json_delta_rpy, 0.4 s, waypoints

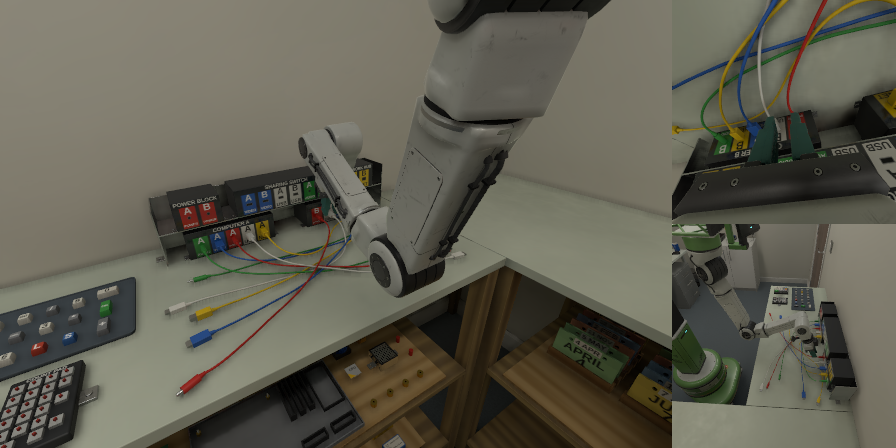R 858 -133 75, 41 -5 -91, 11 99 0, 21. Base. Camera 167 245 419, 78 -44 -45, -51 -86 -3

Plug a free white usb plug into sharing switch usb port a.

{"arm": {"position": {"x": -2.2, "y": -0.4, "z": 1.3}, "rotation": {"roll": 0.0, "pitch": 0.5, "yaw": -0.5}}, "base": {"forward": 0.1, "left": 0.0, "turn_left": 0.0}}
